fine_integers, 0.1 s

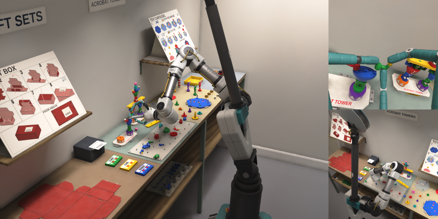R 719 -32 118, 97 -16 -20, -19 -98 -11, 20, tips 0 -16 166, 15 8 167, -14 9 167. Camera -229 1682 1002, 35 -84 -40, -92 -39 0
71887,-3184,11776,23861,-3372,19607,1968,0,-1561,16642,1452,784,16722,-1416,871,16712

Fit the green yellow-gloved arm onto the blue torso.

71859,-3210,11143,23938,-3378,19612,491,0,-1405,16505,1082,658,16593,-968,690,16513
